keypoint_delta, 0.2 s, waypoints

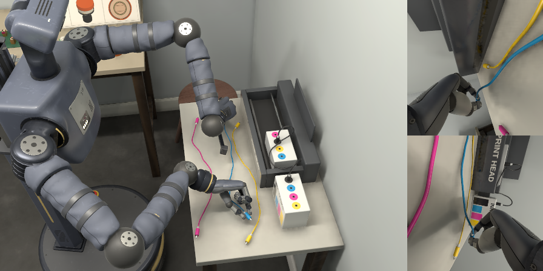R 91 1142 679, 49 57 -67, 81 -2 58, 0, tips 15 36 125, 16 57 126, 6 44 64, -9 41 57, -22 42 52. L 15 1142 1107, -40 57 72, -87 1 -49, 0, tips 15 -37 125, 16 -59 126, 6 -44 64, -10 -41 57, -22 -41 52. Base. Camera 1190, -2 76 65, 100 3 0

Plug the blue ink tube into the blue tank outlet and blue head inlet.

R512450497491524517485523511t501508497i501491497m500500500r499502500l500500499 L506450487508523484507522485t501491497i501510497m500499499r500498500l500500500 B500500500
